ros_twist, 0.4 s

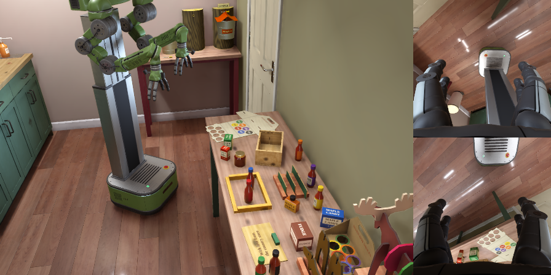R 359 -148 1041, 0 0 -100, 0 100 0, 126, tips 18 -74 147, 18 74 147, -18 74 147, -18 -74 147. L 341 185 1070, 0 0 -100, 0 -100 0, 126, tips 18 74 147, 18 -74 147, -18 -74 147, -18 74 147. Base. Camera 1479 -1710 1879, -40 76 -52, 90 44 -4

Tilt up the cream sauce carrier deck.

right_twist: {linear: {x: 0.004, y: 0.001, z: -0.001}, angular: {x: 0.00, y: 0.00, z: 0.09}}
right_gripper: {position: 0.124}
right_thumb: {thumb_x: 0.000, thumb_y: 0.015, thumb_z: 0.000}
right_index: {index_x: 0.000, index_y: -0.015, index_z: 0.000}
right_middle: {middle_x: 0.000, middle_y: -0.015, middle_z: 0.000}
right_ring: {ring_x: 0.000, ring_y: 0.015, ring_z: 0.000}
left_twist: {linear: {x: 0.001, y: -0.003, z: -0.001}, angular: {x: 0.00, y: 0.00, z: 0.09}}
left_gripper: {position: 0.124}
left_thumb: {thumb_x: 0.000, thumb_y: -0.015, thumb_z: 0.000}
left_index: {index_x: 0.000, index_y: 0.015, index_z: 0.000}
left_middle: {middle_x: 0.000, middle_y: 0.015, middle_z: 0.000}
left_ring: {ring_x: 0.000, ring_y: -0.015, ring_z: 0.000}
cmd_vel: {linear: {x: 0.000, y: 0.000}, angular: {z: 0.000}}
